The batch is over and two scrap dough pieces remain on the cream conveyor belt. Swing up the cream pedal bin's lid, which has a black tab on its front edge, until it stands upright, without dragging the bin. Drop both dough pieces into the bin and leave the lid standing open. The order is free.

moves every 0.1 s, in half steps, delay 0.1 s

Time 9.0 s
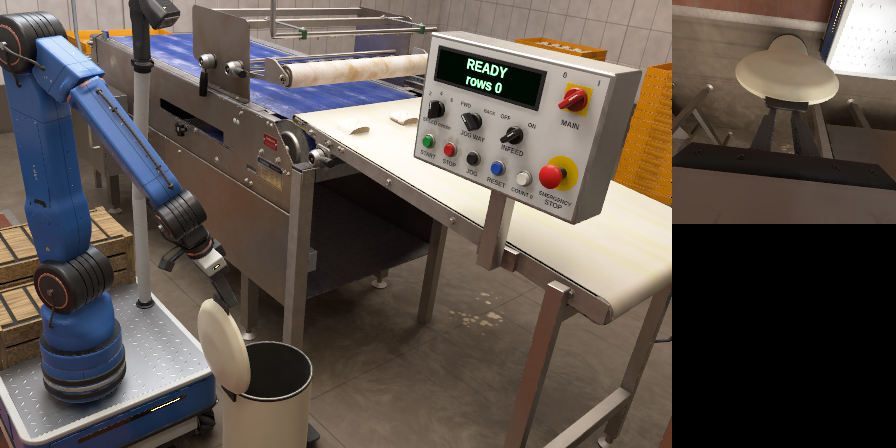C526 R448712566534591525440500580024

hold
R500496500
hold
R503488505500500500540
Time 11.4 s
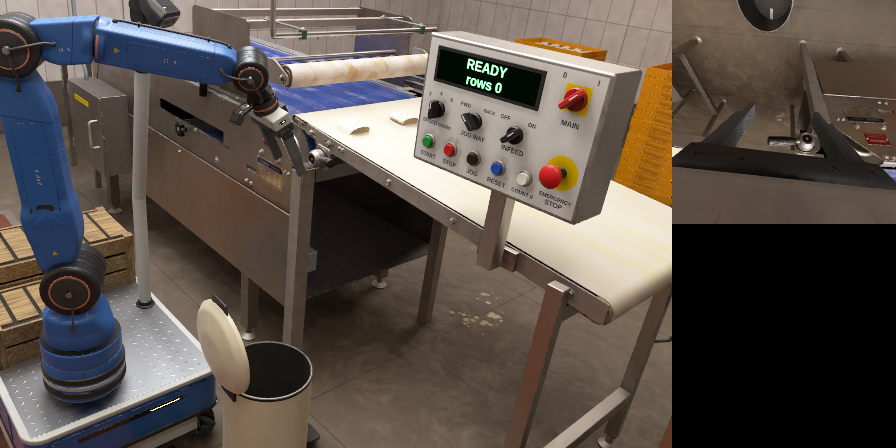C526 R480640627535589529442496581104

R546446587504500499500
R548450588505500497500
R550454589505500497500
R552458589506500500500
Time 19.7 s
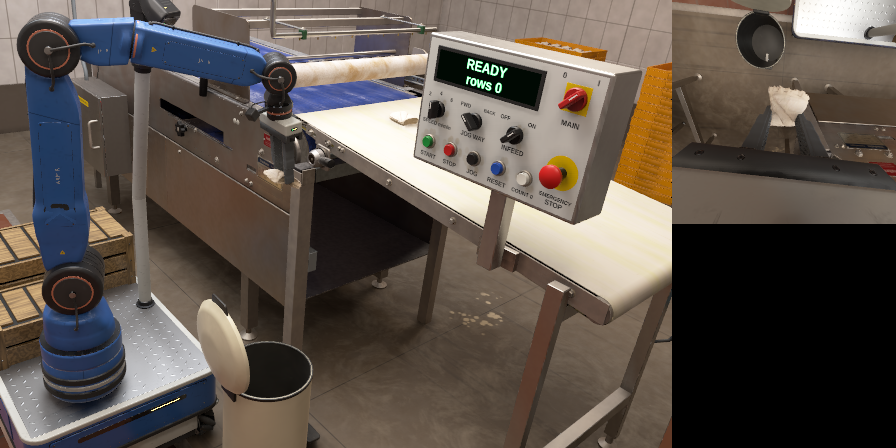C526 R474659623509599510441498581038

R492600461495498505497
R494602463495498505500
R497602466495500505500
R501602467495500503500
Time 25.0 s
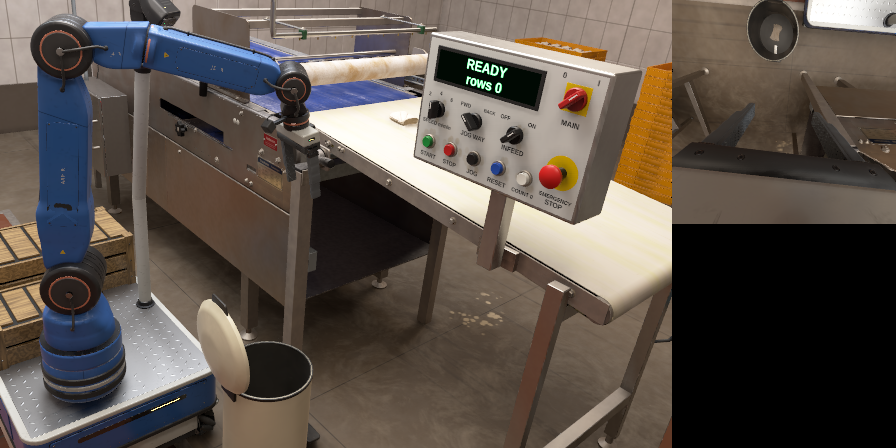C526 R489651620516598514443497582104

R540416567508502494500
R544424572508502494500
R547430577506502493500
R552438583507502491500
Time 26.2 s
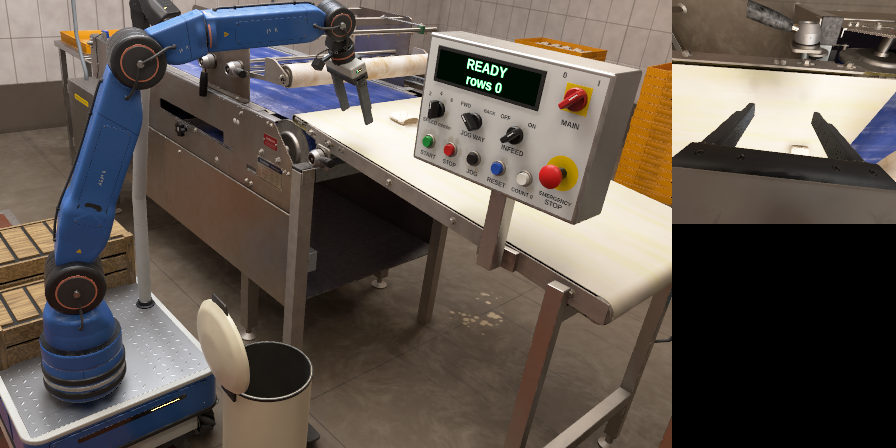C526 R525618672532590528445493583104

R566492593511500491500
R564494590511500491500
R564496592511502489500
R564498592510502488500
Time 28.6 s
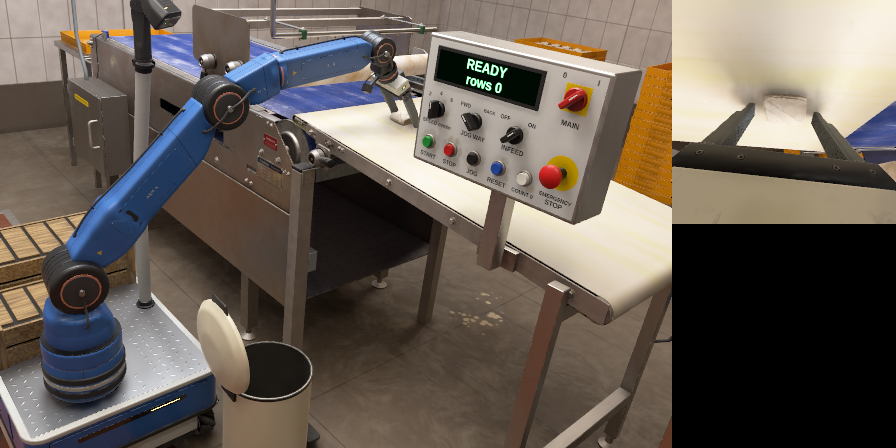C526 R565633723545580540446489583104

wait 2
R498494499500500500460
R498494499500500500460
R498496501500500500460
hold
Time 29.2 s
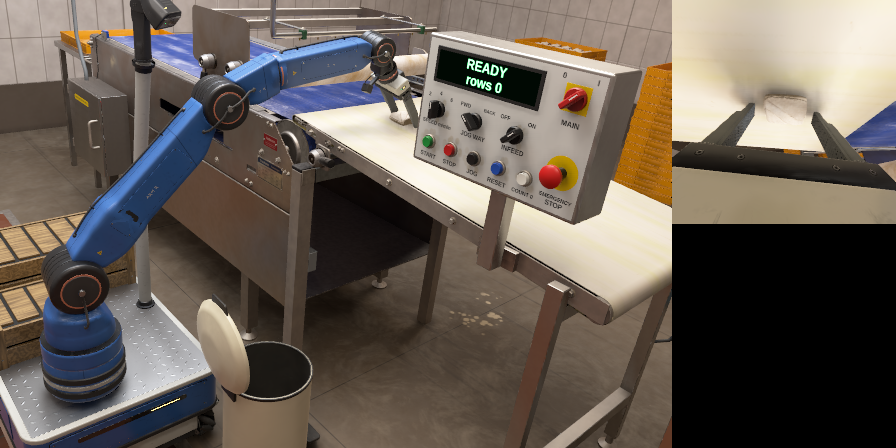C526 R565633723545580540446489583103

R496496501500500500460
R496494499500500500476
hold
hold
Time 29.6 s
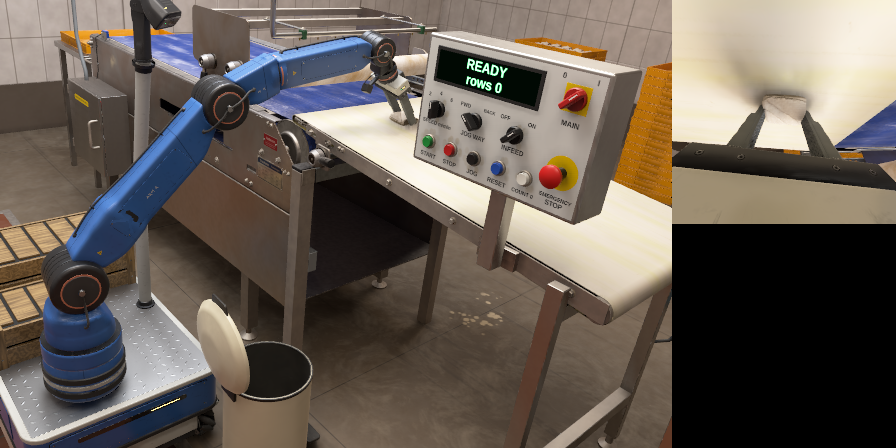C526 R565633723545580540446489583043

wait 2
R498498501500500500497
R498498501500500500497
hold
R498496499
hold
R498494499498500499496
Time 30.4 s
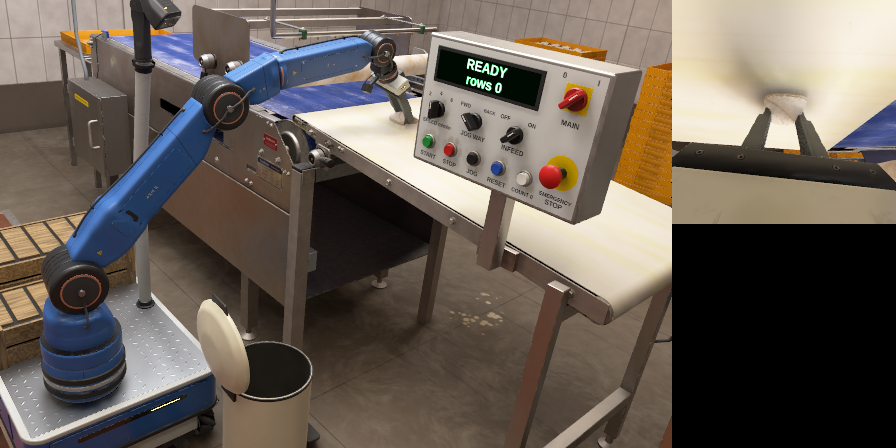C526 R565633723545580540446489583041

R495484496498500499509
R492470492500500500497
R486452482500500500500
R481442470497500503500
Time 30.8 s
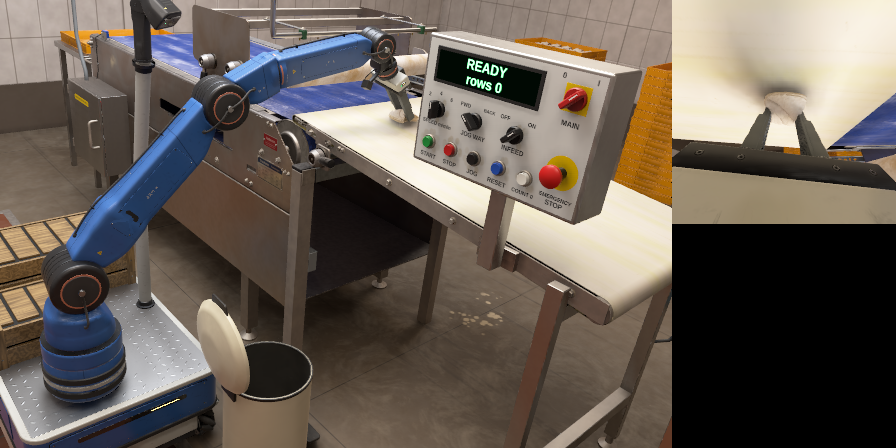C526 R563628721545580539446490583042

R475440454494498507500
R473450441492498508500
R472458443492498506500
R475470456494498507500
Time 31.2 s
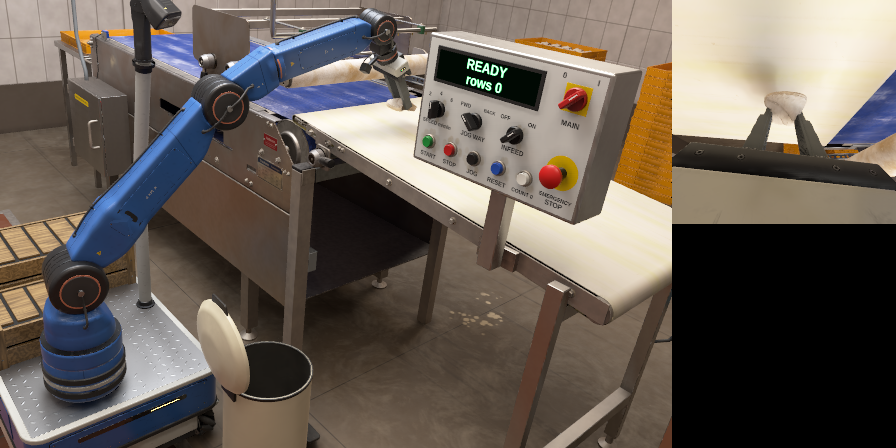C526 R558618710540584536445491583038

R486484475
hold
hold
hold
R486486475496500501500
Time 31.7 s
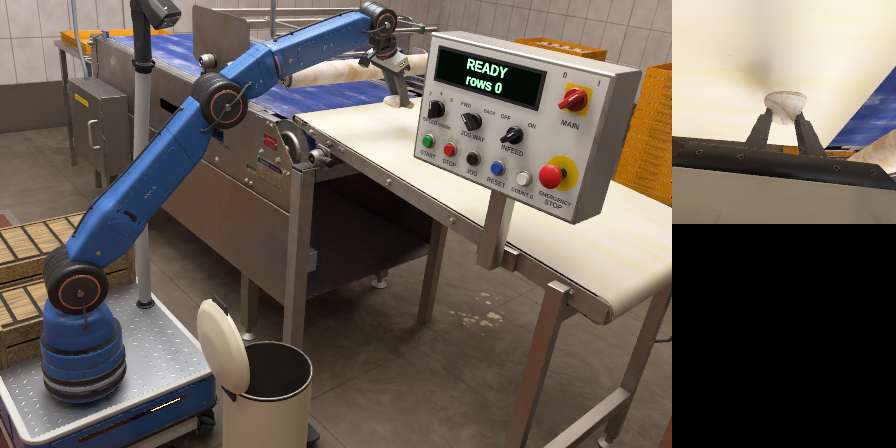C526 R557617707538586535445491583038

R475476447493500504500
R464464421492498508500
R459470408491498510500
R457472399491498510500
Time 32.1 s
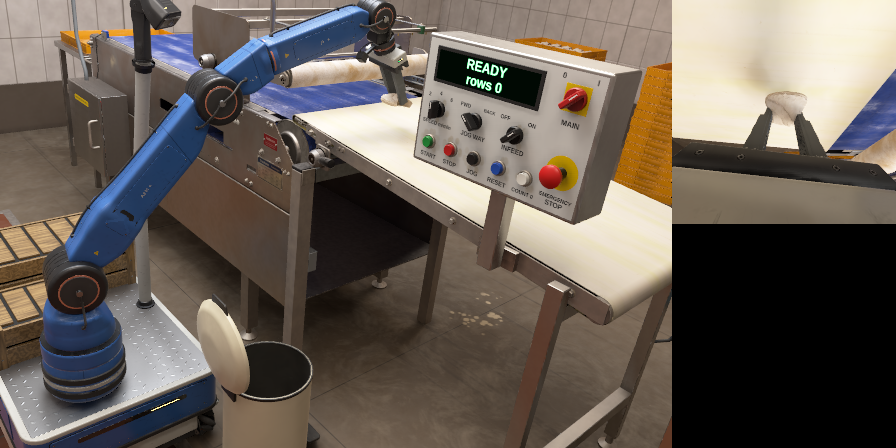C526 R552612694535589531445493583038

R453476398491498510500
R454486396489498509500
R454490396489498509500
R454496396492500508500
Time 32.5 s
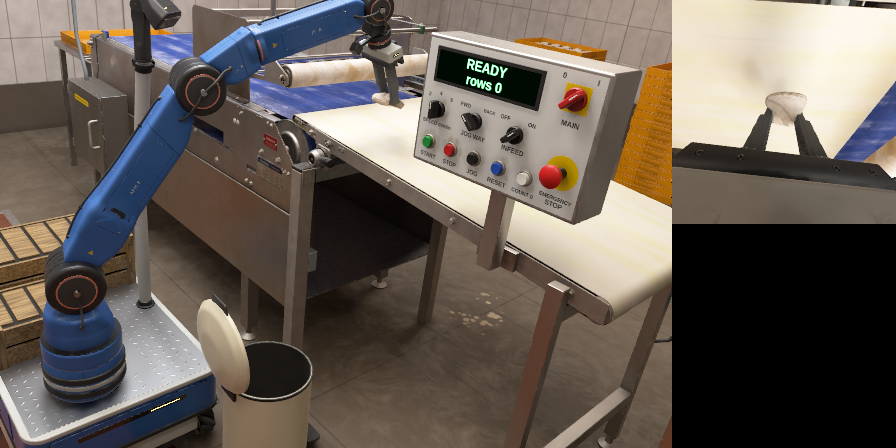C526 R542609672528593525444494582038

R455504398492500508500
R453510398492498508500
R455520398492498508500
R452526402492500508500
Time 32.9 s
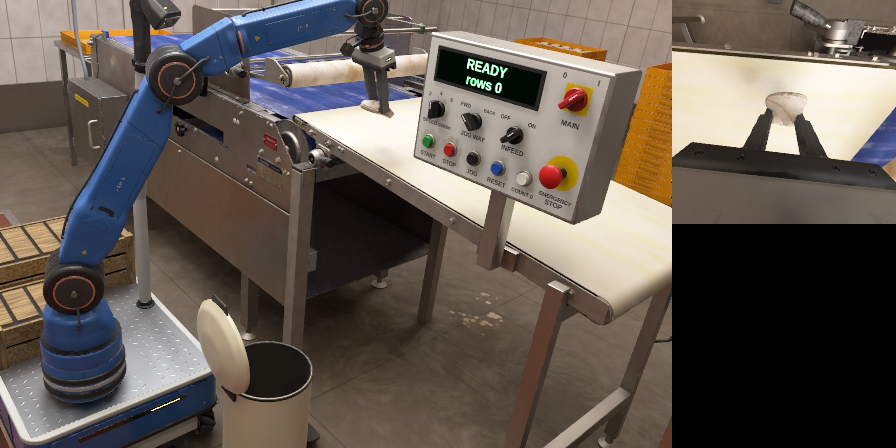C526 R533612650522595521443495582038

R453534406492500506500
R455542409492498506500
R454548411492498506500
R456556417492500506500
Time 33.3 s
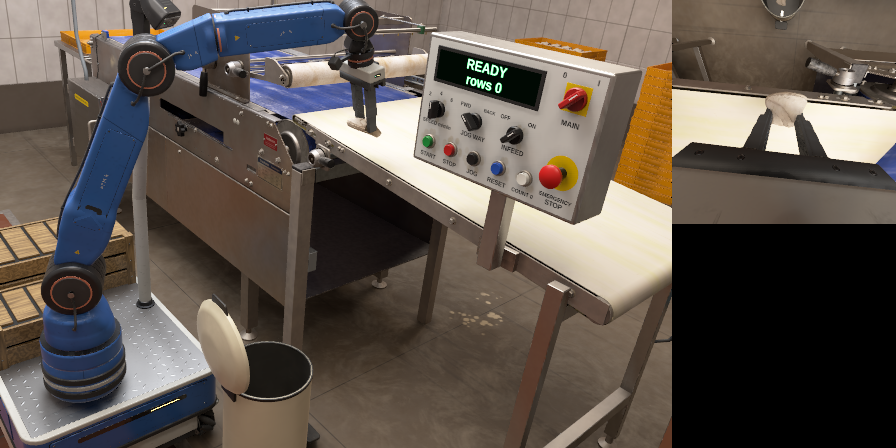C526 R523621630517597516443496582038

R457562424494500507500
R459572429494498507500
R460576435493498504500
R462580442493500504500
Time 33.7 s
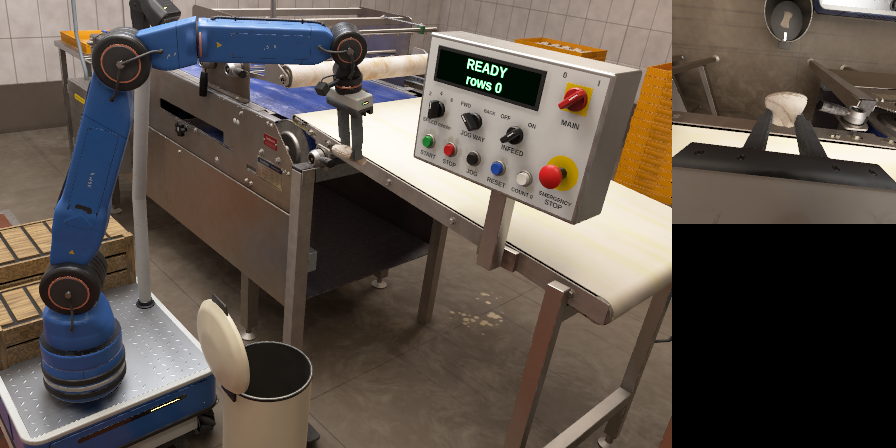C526 R515636614513598513442497581038

R463584446495500505500
R464590451495500505500
R464590459495498505500
R466594464495498505500
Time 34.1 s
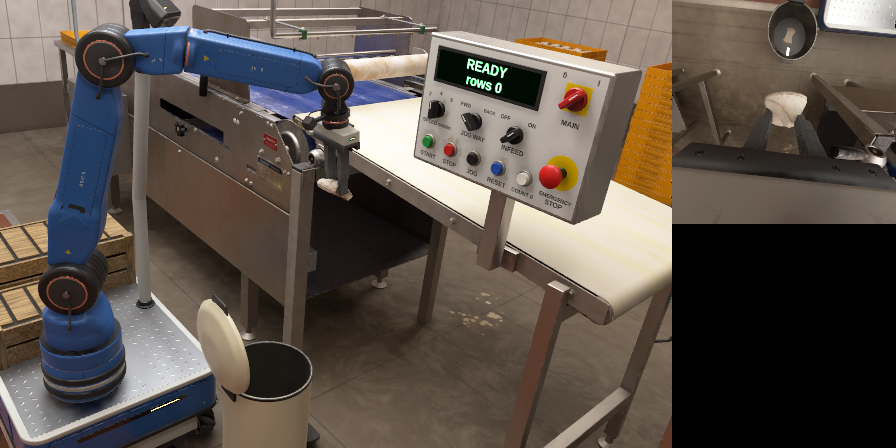C526 R507656603510599509442498581038

R468596466495500505500
R469596471495500505500
R470596475495500505500
R470598479495500505500
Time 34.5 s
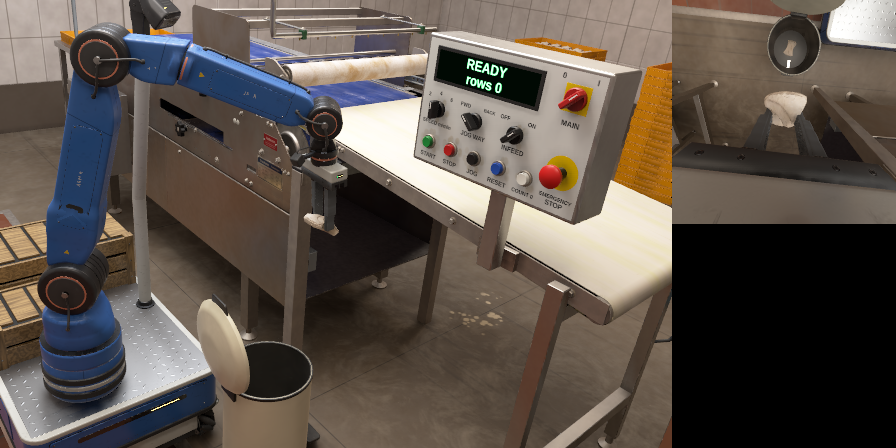C526 R500680595506600506441499581038

R470600481495498505500
R471602484495498503500
R473602486495500503500
R472600490497500503500
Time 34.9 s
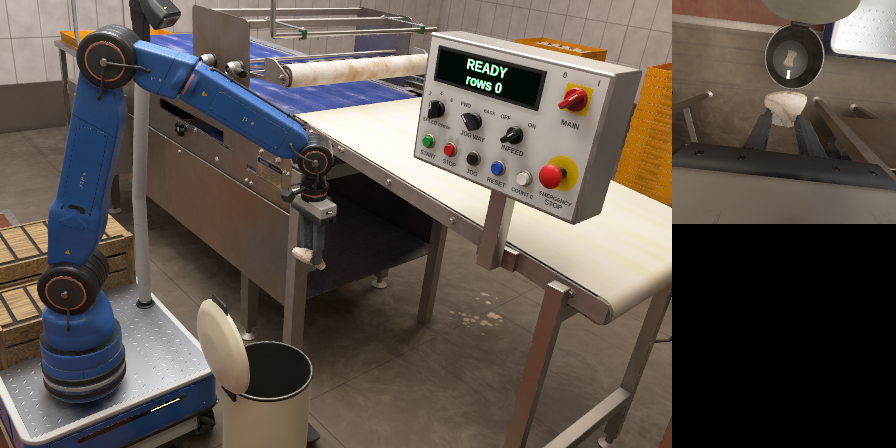C526 R495700592503600503441500580037

R472600490497500503500
R472600490497500503500
R473602493497498503500
R472602494497498503500
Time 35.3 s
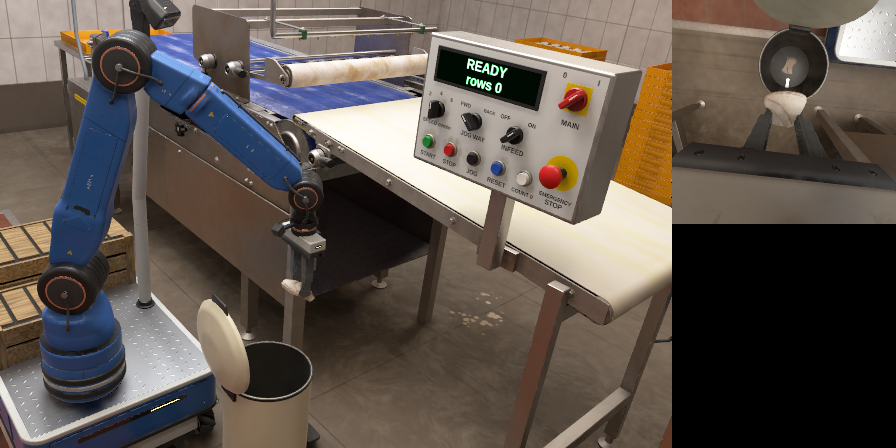C526 R489723590500600501441500580037

R472602494498500501500
R472600494498500499497
R473600493498500499496
R471600492498500499509
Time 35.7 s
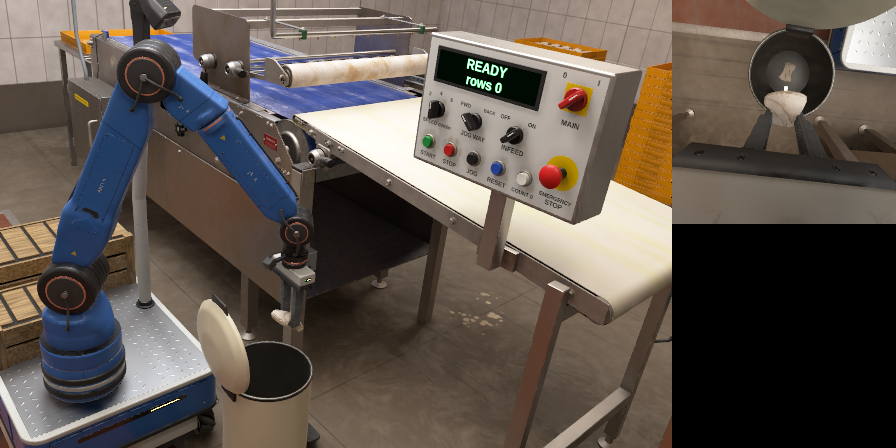C526 R483746589499600499440500580037

R471600492500500500500
R473592493
R475580493501500498500
R481560495
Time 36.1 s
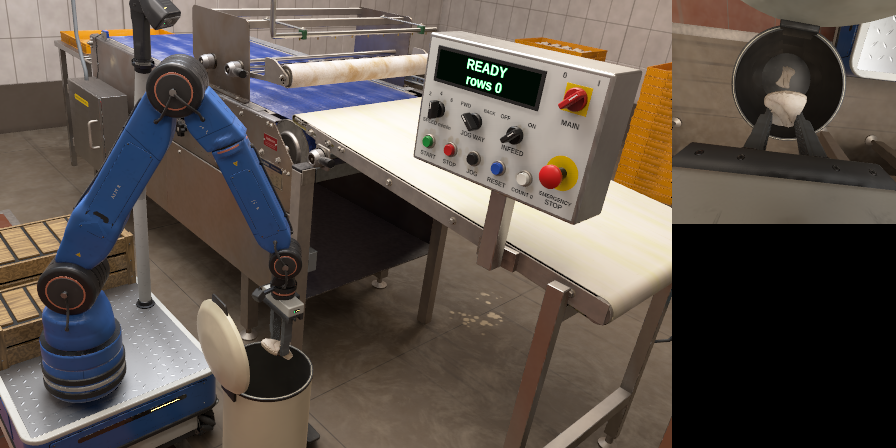C526 R478768587499600499440500580037

R485542494502502499500
R493520496
hold
hold
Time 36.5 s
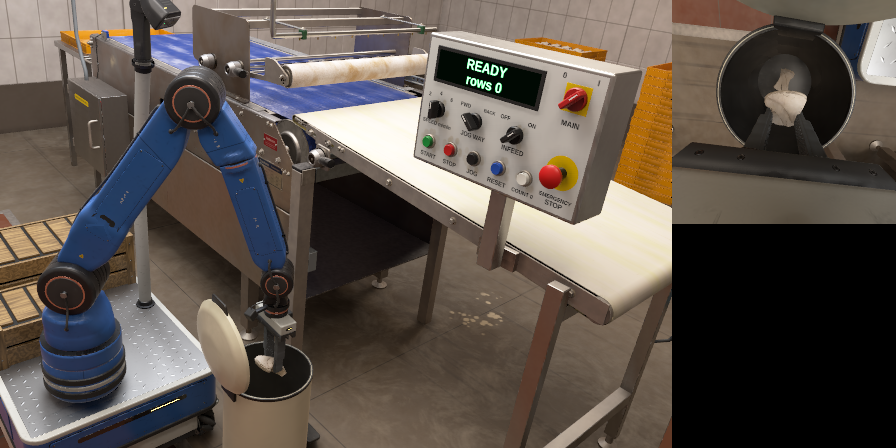C526 R475776586500600500441500581037

hold
hold
R500496500
hold
R500496500
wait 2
R500494500500500500540
R500492500500500500540
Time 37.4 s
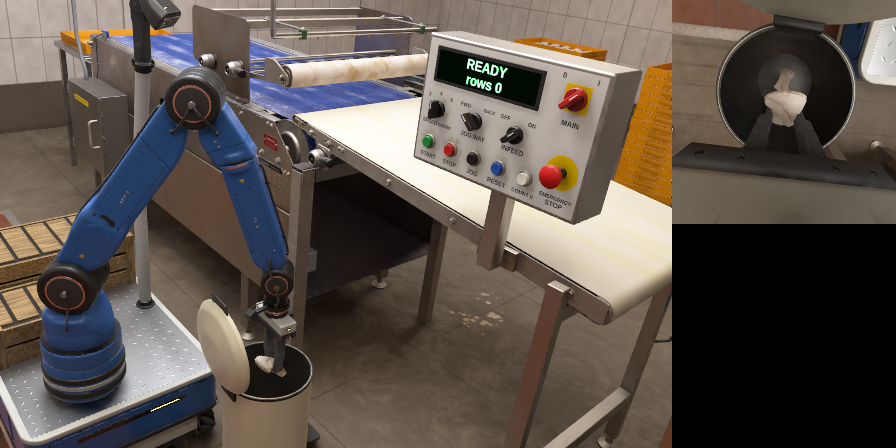C526 R475776586500600500441500580037

R500490500501500498540
R499488502501500498540
R506478508500498500535
R515464512
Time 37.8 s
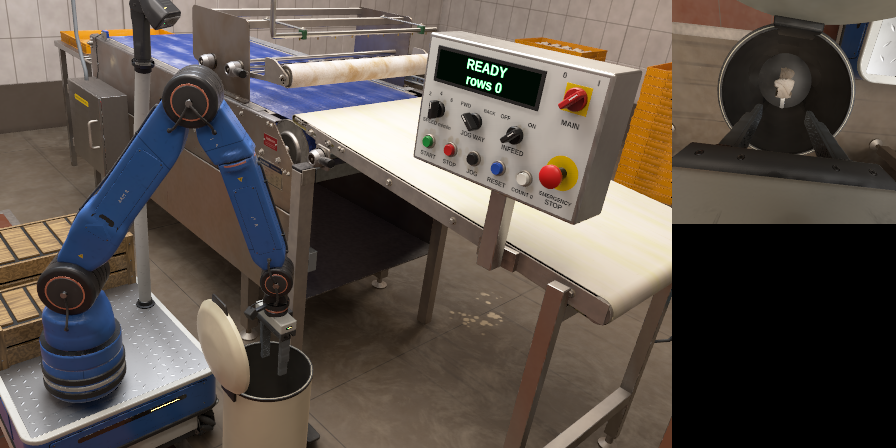C526 R476774587500600500440500580077

R520444516
R522428517
R514414510
R501406502
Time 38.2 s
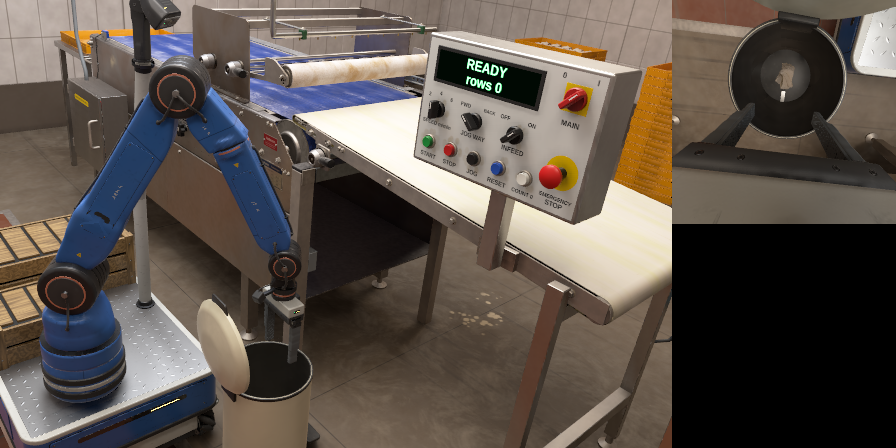C526 R480760589500600500440500580104

R489404495
R482406489
R481412486
R485422488
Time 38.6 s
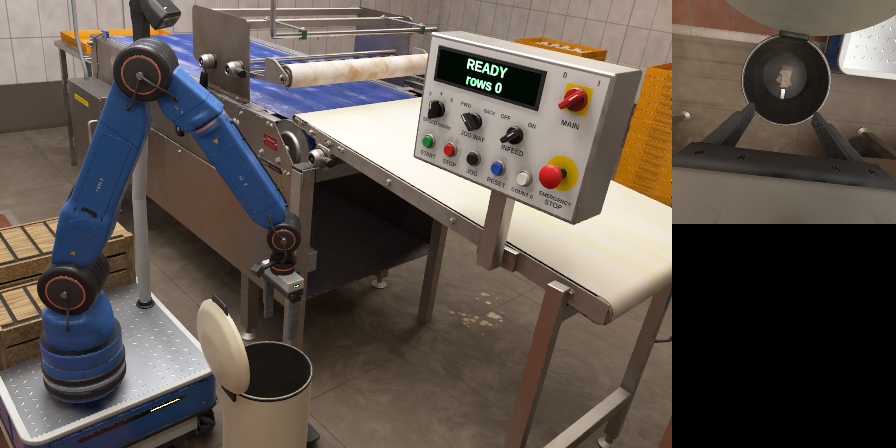C526 R477741588500600500440500580104

R488438490
R489456493
R492476498
R498490499
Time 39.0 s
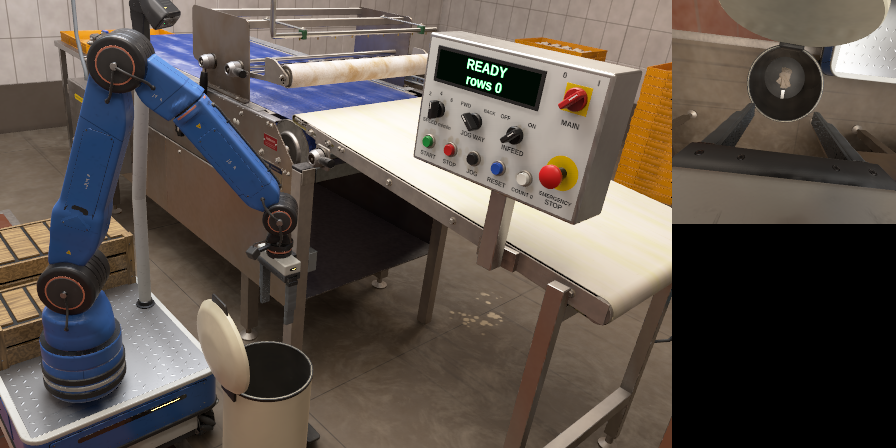C526 R475731586500600500440500580104

hold
hold
hold
hold
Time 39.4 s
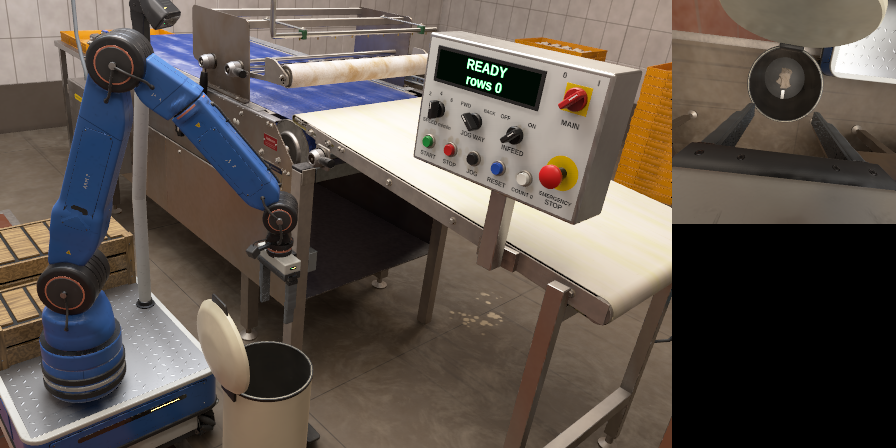C526 R475731586500600500440500580104

hold
hold
hold
hold
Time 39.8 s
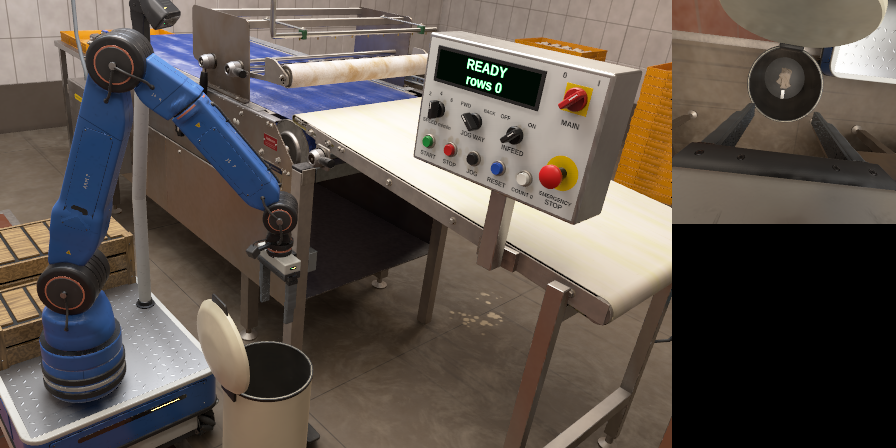C526 R475731586500600500440500580104

hold
hold
hold
hold
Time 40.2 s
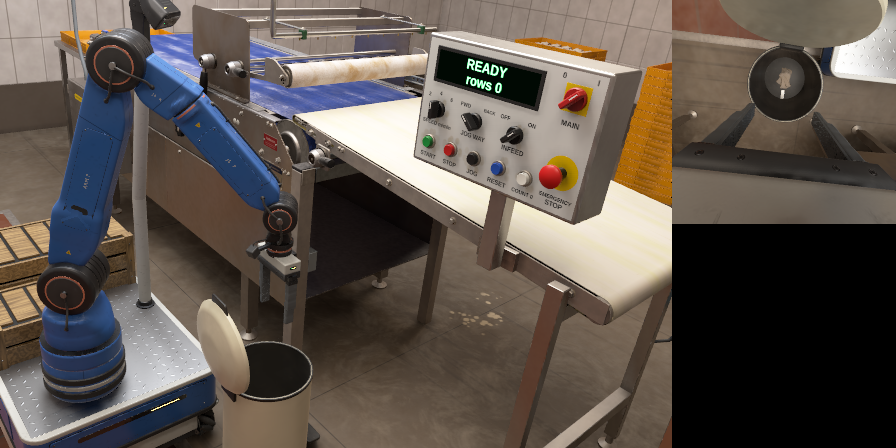C526 R475731586500600500440500580104

done
